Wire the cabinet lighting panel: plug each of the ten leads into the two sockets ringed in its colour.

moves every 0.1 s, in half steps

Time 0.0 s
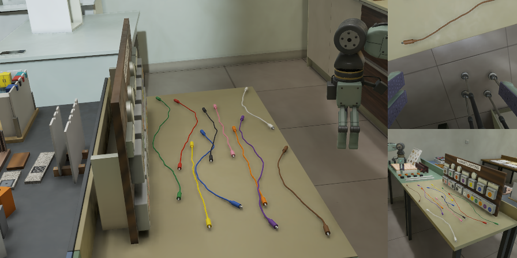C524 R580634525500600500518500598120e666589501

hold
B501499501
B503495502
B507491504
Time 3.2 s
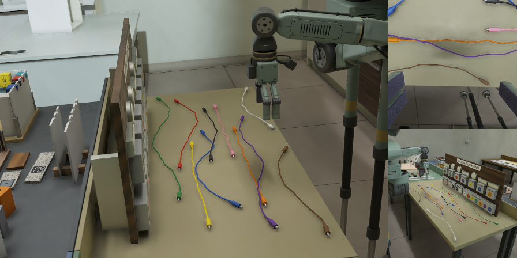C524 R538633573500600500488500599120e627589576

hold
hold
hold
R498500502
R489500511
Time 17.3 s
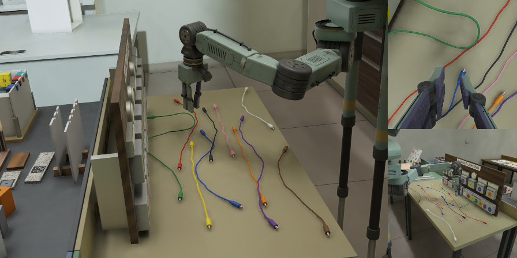C524 R487653642492599510581501558022e559616580

R543538479500544498513e533534480
R526548487498528498500e522532487
R513544494498516498500
R504536497
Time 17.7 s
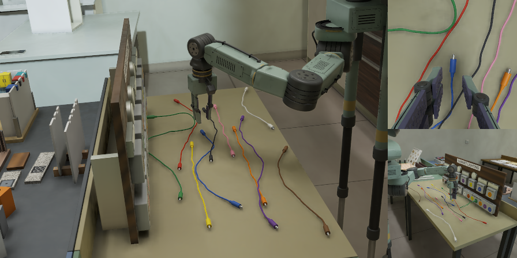C524 R494663639496599511593500536032e564622577

R500520498
R500508500
hold
hold
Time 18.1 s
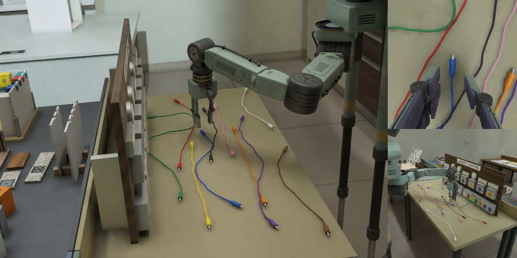C524 R494665639496599511593500536035e565624577

R500516500500504500482
R500534500500506500500
R498540500500506500500
R498536500500506502500
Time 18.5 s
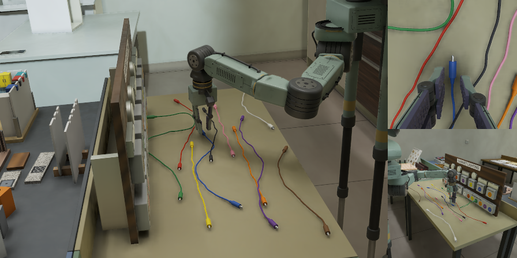C524 R494672639496599511595500532018e565627577

R500530500
R502520500
R500510500
R500504500
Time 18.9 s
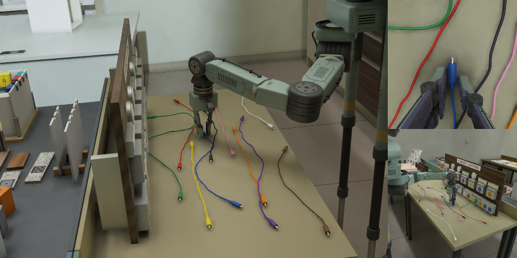C524 R494676639496599511595501531017e566630577

R500502500500500500483
hold
hold
hold
